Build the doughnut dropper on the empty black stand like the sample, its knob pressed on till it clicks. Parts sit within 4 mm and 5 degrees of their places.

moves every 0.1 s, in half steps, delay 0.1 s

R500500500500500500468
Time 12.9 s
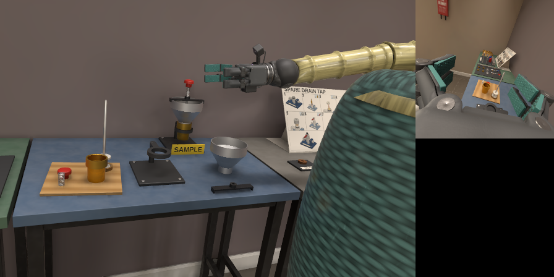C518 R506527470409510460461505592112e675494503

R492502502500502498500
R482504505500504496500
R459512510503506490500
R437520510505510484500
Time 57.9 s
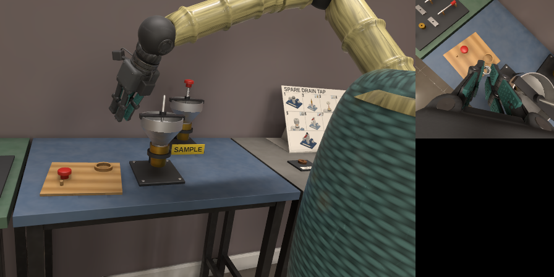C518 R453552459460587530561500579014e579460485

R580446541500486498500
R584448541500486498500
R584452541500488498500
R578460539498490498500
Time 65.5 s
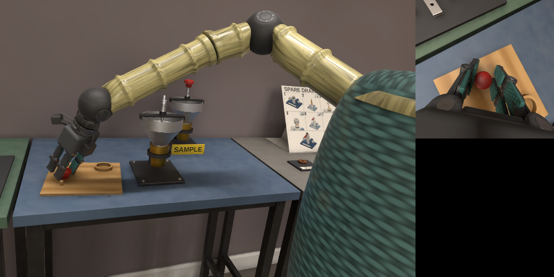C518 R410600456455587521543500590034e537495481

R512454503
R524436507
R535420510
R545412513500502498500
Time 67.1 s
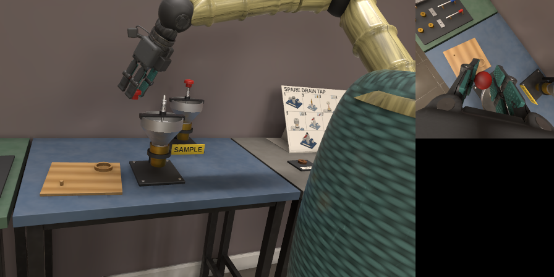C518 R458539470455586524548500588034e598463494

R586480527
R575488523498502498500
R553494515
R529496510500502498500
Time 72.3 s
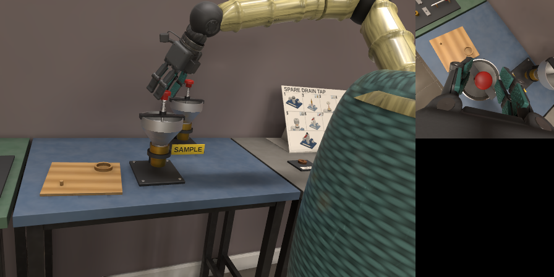C518 R471542481456587525549500587058e610466499

R500494500
R500482500
R506460496
R517436489
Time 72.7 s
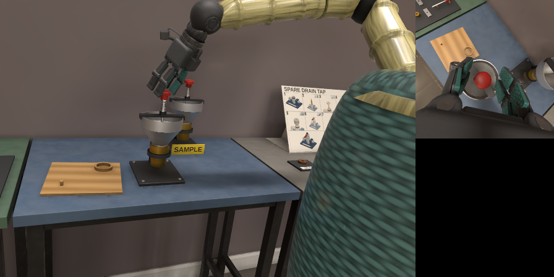C518 R472538481456587525549500587058e611465498

R527422484
R531420480
R527434482
R519456489
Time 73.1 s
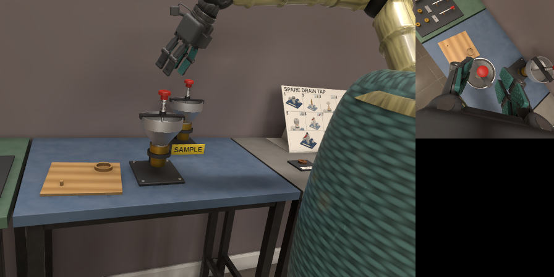C518 R478521478456586525549500587058e619460494

R508478495
R502492498
hold
hold
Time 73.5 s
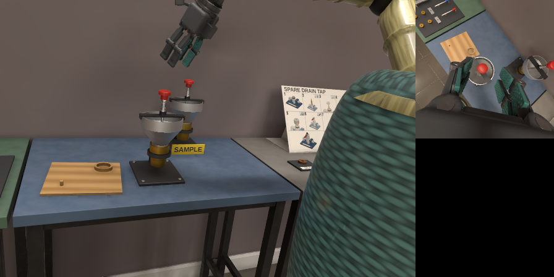C518 R480518477456587525549500587058e621459493

hold
hold
hold
hold
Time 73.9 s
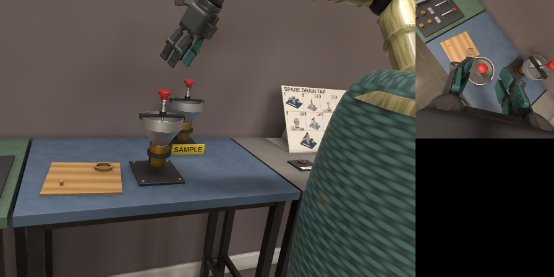C518 R480518477456587525549500587058e621459493

hold
hold
hold
hold
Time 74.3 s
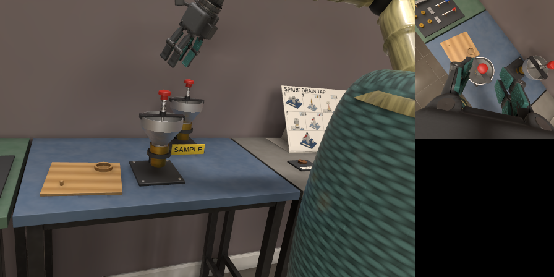C518 R480518477456587525549500587058e621459493

done
